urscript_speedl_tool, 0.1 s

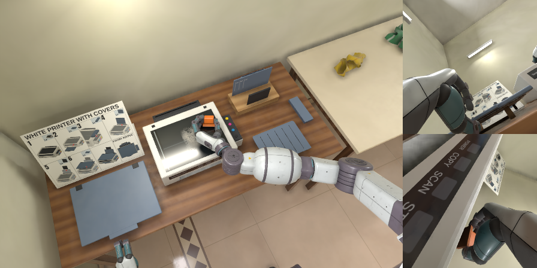R 16 1099 629, 11 22 97, -99 -1 12, 39, tips 21 28 153, 29 86 154, 6 88 154. L -327 1177 138, -37 27 89, 10 96 -24, 16, tips 21 -9 153, 29 -44 130, 7 -47 128. Base. Camera 1251, -1 89 46, 100 1 0

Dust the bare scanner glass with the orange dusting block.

speedl(in_tool([0.000, 0.000, 0.000, 0.00, 0.00, 0.00]), a=5) # right
rq_move(175) # right
set_thumb([0.000, -0.070, 0.010]) # right
set_index([-0.001, 0.040, 0.005]) # right
set_middle([0.000, 0.035, 0.005]) # right
speedl(in_tool([0.000, 0.000, 0.000, 0.00, 0.00, 0.00]), a=5) # left
rq_move(221) # left
set_thumb([0.000, 0.000, 0.000]) # left
set_index([0.000, 0.000, 0.000]) # left
set_middle([0.000, 0.000, 0.000]) # left
set_base([0.000, 0.000, 0.00])
